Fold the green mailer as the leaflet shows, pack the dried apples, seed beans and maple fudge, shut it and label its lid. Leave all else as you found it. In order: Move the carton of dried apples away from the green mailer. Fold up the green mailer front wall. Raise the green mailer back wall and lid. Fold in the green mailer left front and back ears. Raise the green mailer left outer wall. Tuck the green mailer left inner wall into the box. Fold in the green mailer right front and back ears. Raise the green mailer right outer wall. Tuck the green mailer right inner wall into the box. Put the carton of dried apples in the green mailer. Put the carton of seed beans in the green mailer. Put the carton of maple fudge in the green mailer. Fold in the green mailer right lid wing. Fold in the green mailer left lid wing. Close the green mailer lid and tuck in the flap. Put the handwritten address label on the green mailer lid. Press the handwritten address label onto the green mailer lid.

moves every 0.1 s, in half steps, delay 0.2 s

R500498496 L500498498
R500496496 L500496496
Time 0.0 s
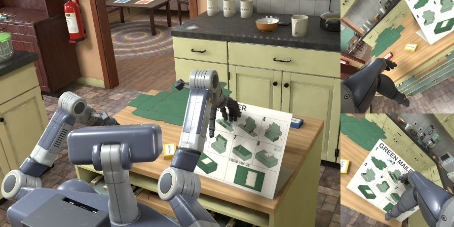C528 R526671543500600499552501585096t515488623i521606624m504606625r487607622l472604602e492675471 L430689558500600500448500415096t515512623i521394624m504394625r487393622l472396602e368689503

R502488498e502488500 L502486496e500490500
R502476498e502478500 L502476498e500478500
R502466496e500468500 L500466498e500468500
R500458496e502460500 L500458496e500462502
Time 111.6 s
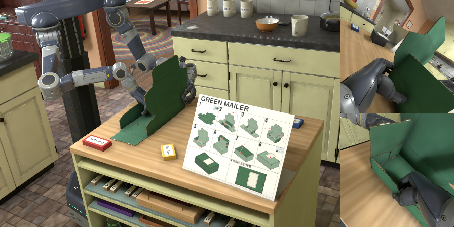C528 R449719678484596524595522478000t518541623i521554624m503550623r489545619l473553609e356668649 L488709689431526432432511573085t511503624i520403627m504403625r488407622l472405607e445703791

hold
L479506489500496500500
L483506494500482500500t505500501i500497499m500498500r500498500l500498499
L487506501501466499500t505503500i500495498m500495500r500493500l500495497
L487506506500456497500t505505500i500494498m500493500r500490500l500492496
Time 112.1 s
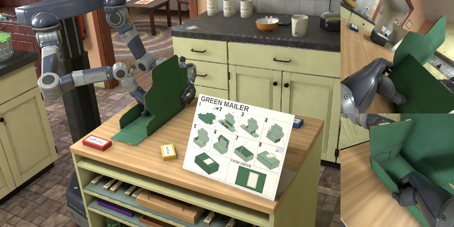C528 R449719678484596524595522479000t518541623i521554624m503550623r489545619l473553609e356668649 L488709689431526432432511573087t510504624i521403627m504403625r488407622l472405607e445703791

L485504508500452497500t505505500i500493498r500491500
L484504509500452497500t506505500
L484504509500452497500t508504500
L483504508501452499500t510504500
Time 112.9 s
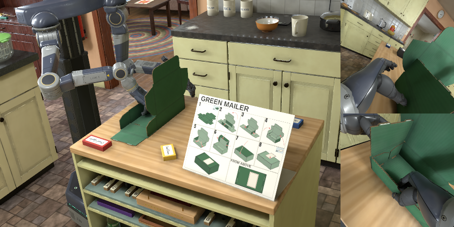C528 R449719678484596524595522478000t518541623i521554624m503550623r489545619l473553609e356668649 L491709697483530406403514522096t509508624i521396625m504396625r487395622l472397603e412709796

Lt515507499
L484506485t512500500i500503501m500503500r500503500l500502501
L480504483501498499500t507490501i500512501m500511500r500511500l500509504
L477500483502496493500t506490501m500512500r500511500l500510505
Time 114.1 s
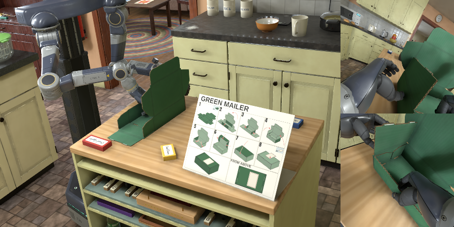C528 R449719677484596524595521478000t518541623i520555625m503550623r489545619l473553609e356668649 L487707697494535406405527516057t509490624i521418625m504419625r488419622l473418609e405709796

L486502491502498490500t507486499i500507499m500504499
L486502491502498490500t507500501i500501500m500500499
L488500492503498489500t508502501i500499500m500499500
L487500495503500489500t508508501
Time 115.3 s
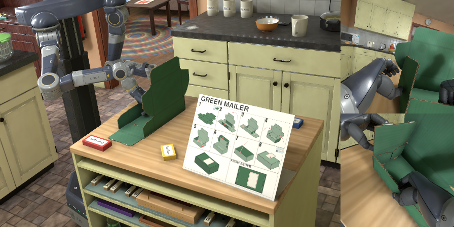C528 R449719678484596524595521478000t518541623i520555624m503550623r489545619l473553609e356668649 L483707697508543410415550516042t511478623i521421625m504421625r488420622l473418609e399707798

Lt515521501
L484506488t516521500
Lt516522500
Lt516522499
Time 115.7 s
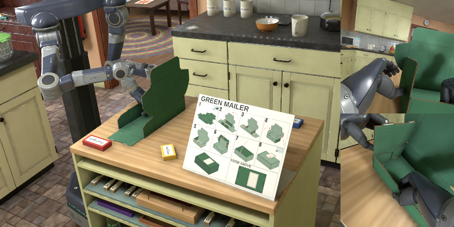C528 R449719678484596524595521478000t518541623i520555624m503550623r489545619l473553609e356668649 L483706697511543410416552515044t513480624i521421625m504421625r488420622l473418609e399707798

L481506485499506501500t516523499
L478504482501516489500t517524499
L474500478504528475500
L473496476506534468500t517524499
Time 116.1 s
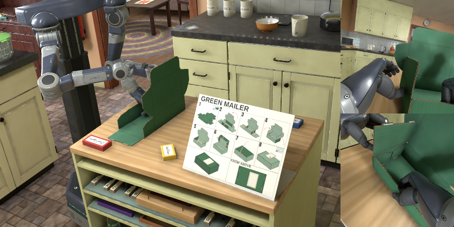C528 R448719678484596524595521478000t518541623i520555624m503550623r489545619l473553609e356668649 L483706698510543410419556518046t514482624i521421625m504421625r488420622l473418609e400708798

L471496475507534466500t517524499
L471500475507536469500
L471504475507540475500
L471504475510544478500t514514499i500502500m500501500
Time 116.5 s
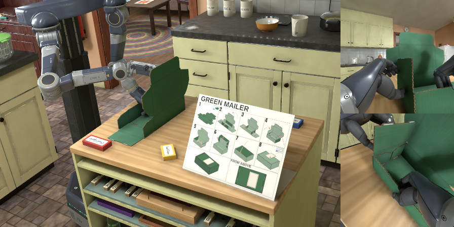C528 R448719678484596524595522478000t518541623i520555624m503550623r489545619l473553609e356668649 L482704696503547412439571536051t513487624i521421625m504421625r488420622l473418609e404708797

L473504476511544479500t505478499i500512499m500506499
L475504479511542479500t504453493i501521496m500510498
L480504481510542478500t505443487i500525494m500512497e572496493
L482502481507542478500t508450486
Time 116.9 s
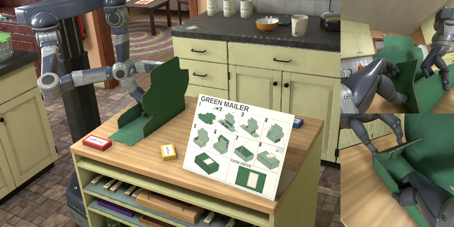C528 R449719677484596524595521478000t518541623i520555624m503550623r489545619l473553609e356668649 L478705694485557419471576558050t511492624i520428625m504427624r488420622l473418609e419709794

L478502482508542479500t510468489i500507498m500502499
L473502482505544479500t510486496i501499501m500496501
L470502484502546479500t510493499i501506500m500506501r500519500l499519500
L468504486502548479500t510501502i501502502m500505502
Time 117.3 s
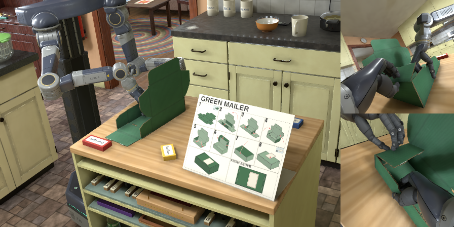C528 R449719677484596524595521478000t518541623i520555624m503549623r489545619l473553609e356668649 L477705693475564427499575567013t506465620i520440622m504434622r488420622l473418609e431708793

L468508486504546480500t511506503i500499502m500504501
L467514484511540479500t512505503m500499501
L467520481521534478500t512503503i500497501
L470522482531526477500t511500502i500498501m500498501
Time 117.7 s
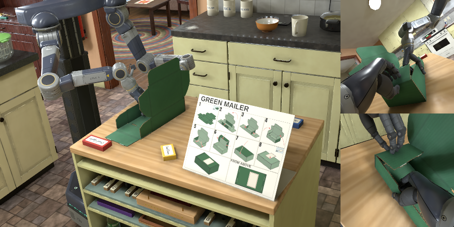C528 R449719677484596524595521478000t518541623i520555624m503549623r489545619l473553609e355668649 L474704693466571438531570564021t503474622i521439624m504437624r488439622l472437610e446702789

L471526480535518479500t511499501i501498500
L478522485526510487500e527480489
Lt508493500i500498500
hold
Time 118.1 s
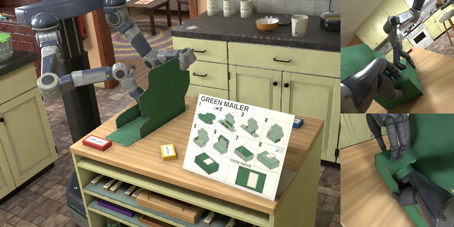C528 R449719677485596524595521478000t518541623i520555624m503549623r489545619l473553609e356668649 L472707691473587459552549570036t507487624i521437625m504435625r488439622l472437610e456697785

Lt507492501
Lt507489500i500501500
L495516494506504500500t506485499i500503499m500501499r500501500
L499518493510504496500
L502520490513504494500i500502500
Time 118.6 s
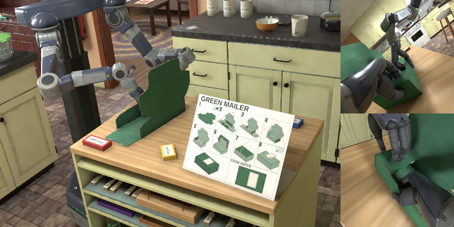C528 R449719677485596524595521478000t518541623i520555624m503549623r489545619l473553609e356668649 L471707691474588461553547571039t509488624i521435625m504435625r487439622l472437610e458695785

L505522490513504494500t503487499m500501500r500503499
L508520490512504495500
L509518492512504495500t499490499
L512518492512504492500
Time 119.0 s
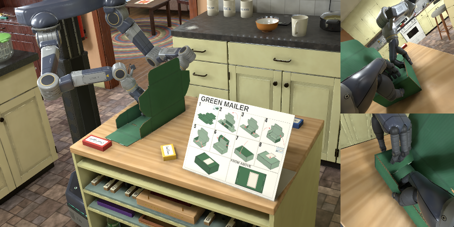C528 R449719677485596524595521478000t518541623i520555624m503549623r489545619l473553609e356668649 L473710690478593471558537573033t513484624i521437625m504436624r487439622l472437610e462692783

L513516494512504492500
L513514496512502492500t498491499i500502499
L511512498510500491500t502490499r500501500
L510512499510500491500t502489499i500503499m500502500r500502500l500501500
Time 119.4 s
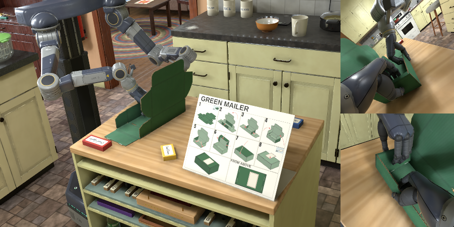C528 R449719677485596524595521478000t519541623i520555625m504549622r489545619l473553609e356668649 L475712689482596478562528574030t513482624i521437625m504436625r487439621l472437610e464689780

L510512502512500492500t502490499i500504500r500502499
L508510503512500492500t500490498i500505499m500503499r500504499l500502500
L508510503512500489500t500491499i500506499m500503500l500502500
L506506503512500489500t499491498i500506498m500504499r501503499l500503500
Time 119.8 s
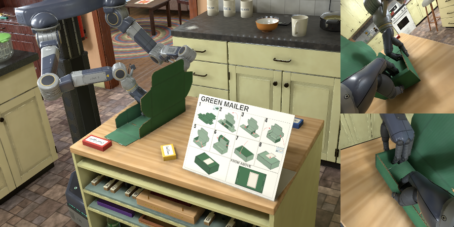C528 R449719677485596524595521478000t519541623i520555625m504549622r489545619l473553609e356668649 L477714690489598486564518575022t515475623i521439624m504437625r487439622l472438610e466687779

L507502505510500491500t499491498i499506498r501504499
L506500503506500495500t499490498i499506498m500504499l500503500
Lt499490498i500506499
Lt499490498i500507499m500503500r500503499l500502500
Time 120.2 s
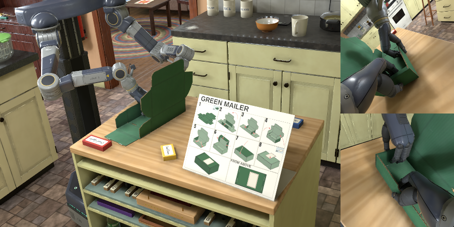C528 R449719678485596524595521478000t519541623i520555625m504549622r489545619l473553609e356668649 L478715691496600495565507576012t515469623i521443623m504441624r488442621l472441610e468685778

Lt499488496i500507498m500503499l500502500
Lt499486496i499508498m500504500r500503499l500503500
Lt499485495i499508497m500504499
Lt499483494i499510496m500505499r500503499l500503500
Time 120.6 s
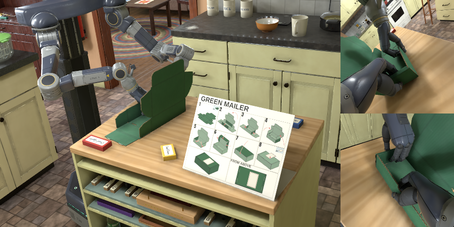C528 R449719678485596524595521478000t519541623i520555625m504549622r489545619l473553609e356668649 L478715691497600496565505576006t515466623i521447624m504445623r488445620l472444610e468685777

Lt500480493i500511496m501506498l501503499
Lt500479492
L503506500t500477492i500512496m501506498r501503499l502503499
L501512501t500475491i499512495l501502499
L501516501t500474490i498512494m500506497
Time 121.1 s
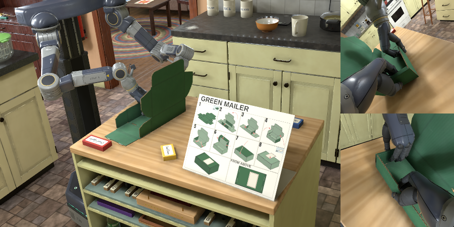C528 R449719678485596524595521478000t519541623i520555625m504549622r489545619l473553609e356668649 L478715691497600496565505576004t515467623i521448624m505447624r488446620l472446609e468684777

L501522501t500473489i498513494m500506497
L501522501
Lt504470487r499500500
hold
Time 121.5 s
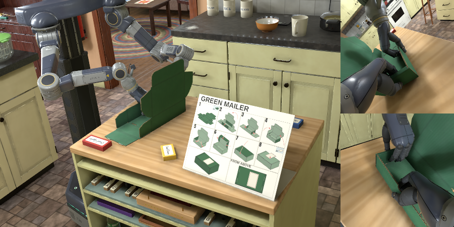C528 R449719678485596524595520478000t519542623i520556625m504549622r489545619l473553609e356668650 L478715691497600495565506576004t515467623i522449624m505448624r489447620l472446609e468685777

Lt504469486i496514493m500507497
Rt502533481i499481491m501495497 Lt503468485i496515493r500501500
R498512513t500514495i500492497m501498499 L501516501t503470486i497514493
R499508514t499500500i499500500m500501500r500501500l500501500 L501512501t502477491i501511495m500505498r500501500l500501500
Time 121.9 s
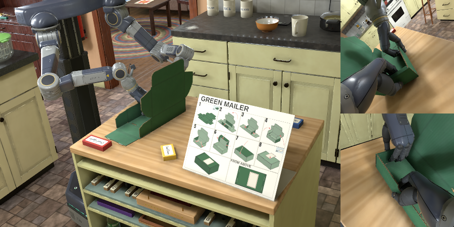C528 R449719677485596524595521478000t520541623i522556625m504549622r489545619l473553609e356668650 L478715691497600495565506576003t515466623i519448624m504447624r487446620l472446609e468685777

R499506517t498498500i497501500m499503501r500502500l500502500 L501506499501498501500t502483494i504508497m500504499
R499502514t499497499i499503500m499504500r500504500l500504500 L500502500t501486496i504506498m500503499r500500501
R498486510t499497499i500503499m499505500r500505500l500505500 L500502500t501489497i501505498m500502499
R498466507t497487500i500512500m500514501r499518502l501511500 Lt500490497
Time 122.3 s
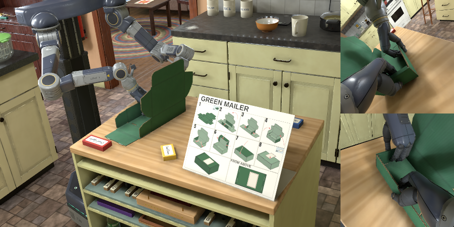C528 R449720678484596524595522478000t520539624i520558625m503551623r489546619l473554609e356668650 L478715691497600496565505576004t516466623i520447625m504447625r487446621l472446610e468685777

R500440506499502499500t496476501i500522500m500519503r499522502l499520500 Lt500491498i499504498r500501499
R500422508499504496500i500520500m501518502r499524502l499517501e508462485 Lt500492498r500502499
R505434517495510488500t498489500i500508500m501514501r500515501l500513500 Lt500493498i500504499m501502499r500501500
R509458527488518481500t499498500i500499500l501507499 Li500503499
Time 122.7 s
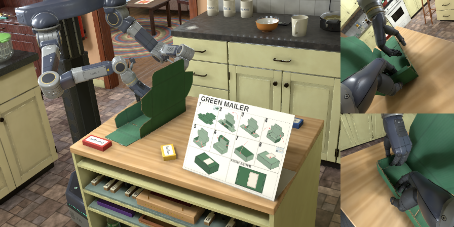C528 R449708680485596524595521478041t516518624i520579625m503570625r488570621l472573610e357663647 L478715691497600496565505576005t516467624i520447625m504446625r487445621l472446610e468685777

R511476536486524475500r500503500 Lt500494498l501501500
R514486542484528471500 Lt500494499r501501499
R514490545486528470500 Lr501502499
R514488545486528470500 Lm500501500r500501500
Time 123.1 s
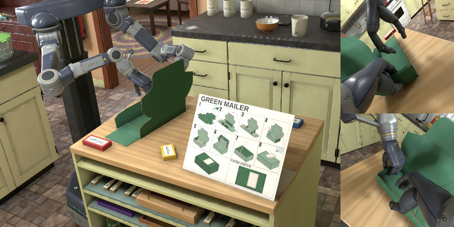C528 R452702685503599517593504463047t515516624i520578625m504578625r488578621l473580609e358663647 L478715691497600496565505576006t516467624i520447625m504446625r487446622l473446610e468685777

R515488543483528469500
R515490543483528469500
R516492542483528469500e553528538
R516496542484528471500e559522541 Lm500502499r500502499
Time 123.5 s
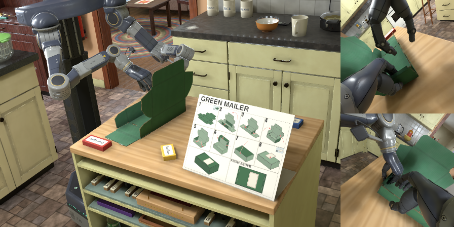C528 R457699695530595500579475443047t515516624i520578625m504578625r488578621l473580609e366672655 L478715691497600496565505576006t516467624i520447625m504446625r487446622l473446610e468685777

R522510536488522475500
R527528530491516481500
R522536518493510490500
R510532508
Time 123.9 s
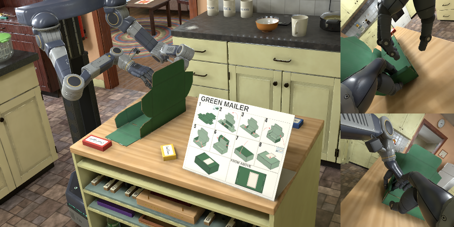C528 R462700701545588486563458435047t515516624i520578625m504578625r488578621l473580609e375676662 L478715691497600496565506576006t516467624i520447625m504446625r487446621l473446610e468685777

R501526501
R499522501
R499522501e496502498
R497524500i500499500
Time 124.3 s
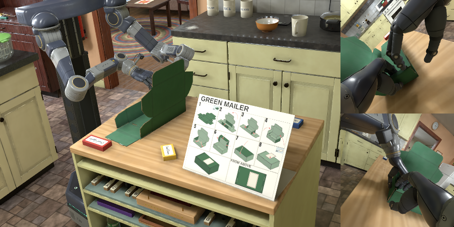C528 R464707703547587482560454434047t515516624i520578625m504578625r488578621l473580609e378680666 L478715691497600496565506576006t516467624i520447625m504446625r487446621l473446610e468685777

R497522497i500496500
R499518496
Ri499492500
Ri498490500
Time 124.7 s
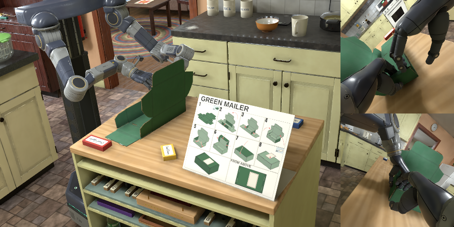C528 R464708703549586482559453435050t515516624i523584625m504578625r488578621l473580609e377680666 L478715691497600495565506576006t515467624i520447625m504446625r487446621l473446610e468684777

Ri498490500
R499518496i497489500
R497524497i497489500
Ri497488499
hold
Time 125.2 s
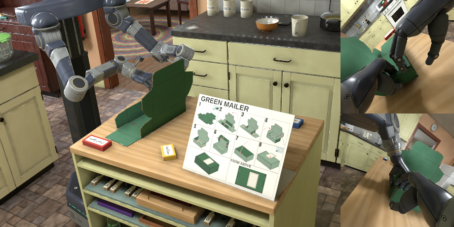C528 R464708703549585482559452435049t515516624i522582625m504578625r488578621l473580609e377680667 L478715691497600496565506576006t516467624i520447625m504446625r487446621l473446610e468684777

Ri497485499
Ri497484499m500500501
R497524494i497483499
R497528494i497482498
R497534494i497481498
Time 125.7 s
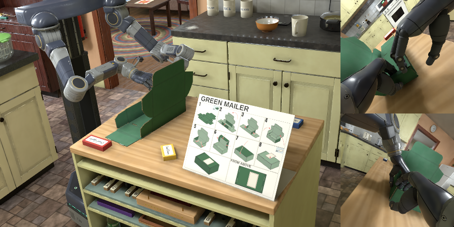C528 R464709704550585481559451436049t515516624i522583626m504578625r488578621l473580609e377681667 L478715691497600495565506576006t515467624i520447625m504446625r487446621l473446610e468684777

Ri497480498 Lt502494498l499501499
Ri497479497
Ri497478497
Ri497477497
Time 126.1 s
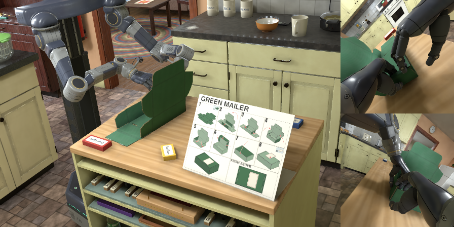C528 R464709704551584481558450436050t515516624i522583626m504578626r488578621l473580609e377681667 L478715691497600495565506576006t516467624i520447625m504446625r487446621l472446609e468684777

Ri497477496
R499522493i497476496m501500499
R499508490506500513500i497475496 Ll501500500
R498494491i498475496
R495486491505500509500e502488490
R493482495e502488490
